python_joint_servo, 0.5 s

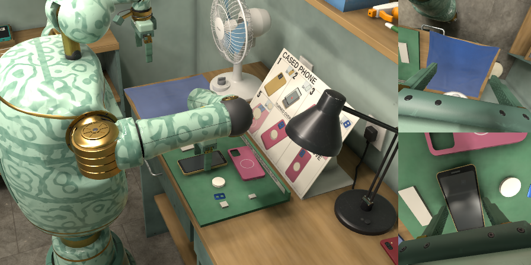R joints 100 4 -117 95 112 -75 110, 404 22 38, -1 0 -100, 1 -100 0, 72. L joints 63 87 -39 125 147 -132 87, 340 401 238, 0 0 -100, 0 100 0, 110. Torso joints 342. Base. Camera -46 -1093 1045, 29 74 -60, 93 -36 0
right.servo_j([1.740, 0.066, -2.036, 1.652, 1.961, -1.304, 1.925])
right.gripper.move(0.072)
left.servo_j([1.094, 1.512, -0.687, 2.186, 2.561, -2.307, 1.523])
left.gripper.move(0.110)
torso.move(0.342)
base.move(0.000, 0.000, 0.000)

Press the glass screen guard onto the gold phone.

right.servo_j([1.750, 0.065, -2.031, 1.656, 1.973, -1.310, 1.927])
base.move(0.000, 0.000, 0.001)
